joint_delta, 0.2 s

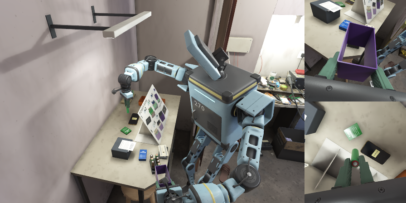R joints 124 64 -110 99 98 -86 27, 469 -394 232, 1 1 -100, 11 -99 0, 17. L joints 80 38 -71 56 -48 88 -99, 530 207 143, -27 -82 -50, -95 32 -1, 59. Torso joints 487. Base. Camera 833 641 973, -40 -73 -55, -87 49 -1

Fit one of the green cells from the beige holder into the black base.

R475431519487508516475492 L499500500500500500499491 B500500500
